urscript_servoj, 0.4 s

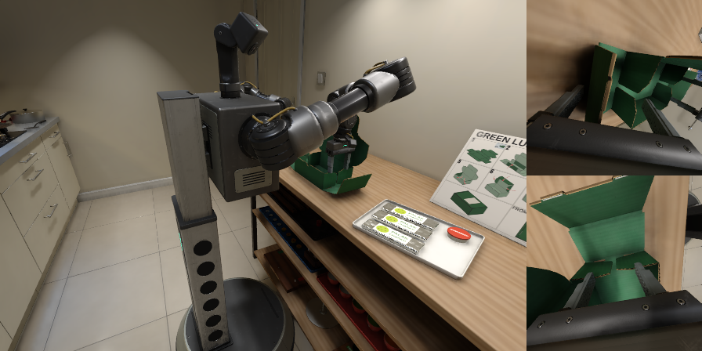R joints 112 6 -110 103 -68 17 98, 480 -49 88, 2 0 -100, -100 2 -2, 70. L joints 102 56 -114 109 -41 25 -31, 487 235 58, -1 -64 -77, -2 -77 64, 103. Torso joints 684. Base. Camera -210 -781 499, 39 82 -42, 90 -43 -1
servoj([1.9549, 0.1118, -1.9175, 1.8060, -1.1864, 0.2886, 1.7071]) # right
rq_move(92) # right
servoj([1.7731, 0.9764, -1.9961, 1.9106, -0.7106, 0.4345, -0.5406]) # left
rq_move(15) # left
set_torso([0.684])
set_base([0.000, 0.000, 0.0000])

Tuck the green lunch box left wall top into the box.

servoj([1.9345, 0.1074, -1.9330, 1.7908, -1.1809, 0.2811, 1.6961]) # right
rq_move(88) # right
servoj([1.7845, 0.9498, -1.9624, 1.9188, -0.7099, 0.4466, -0.4913]) # left
set_base([0.000, 0.000, -0.0005])
